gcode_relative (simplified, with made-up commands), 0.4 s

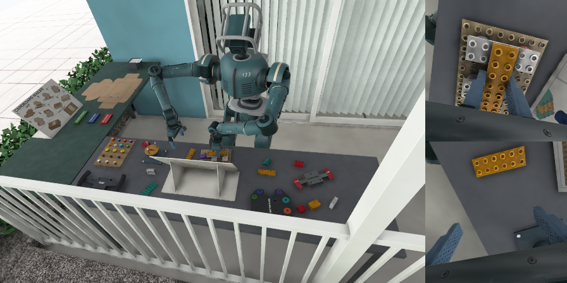R 406 -291 93, 0 0 -100, 99 15 0, 110. L 370 -27 41, 0 -1 -100, 93 37 0, 31. Base. Camera 1177 515 1129, -57 -41 -71, -46 88 -13

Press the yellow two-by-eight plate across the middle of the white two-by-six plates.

T2 G91 G1 X-0.4 Y0.8 Z-9.9 A0.0 B0.0 C0.0 S0.1
